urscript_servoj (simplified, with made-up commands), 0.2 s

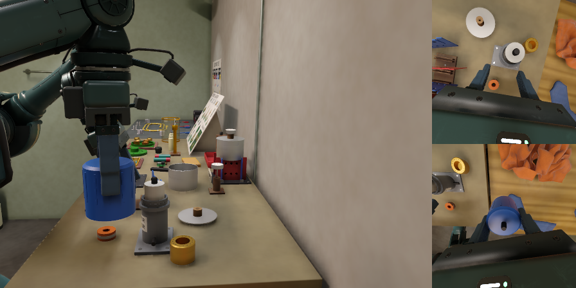R joints 121 55 -92 89 -72 113 -158, 447 -319 1055, 0 0 -100, 27 -96 0, 61. L joints 129 0 -107 94 -76 73 -90, 437 -76 974, 41 0 -91, 1 -100 0, 58. Torso joints 267. Base. Camera 541 -732 1181, 10 98 -20, 99 -10 2
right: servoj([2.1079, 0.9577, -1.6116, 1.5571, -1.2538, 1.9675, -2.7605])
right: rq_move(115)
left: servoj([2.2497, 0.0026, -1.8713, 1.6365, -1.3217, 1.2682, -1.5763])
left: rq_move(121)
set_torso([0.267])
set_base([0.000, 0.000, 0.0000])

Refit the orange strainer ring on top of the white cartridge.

right: servoj([2.1096, 0.9547, -1.6112, 1.5529, -1.2533, 1.9702, -2.7614])
right: rq_move(136)
left: servoj([2.1874, 0.0328, -1.8795, 1.7191, -1.2334, 1.2433, -1.5588])
set_torso([0.266])
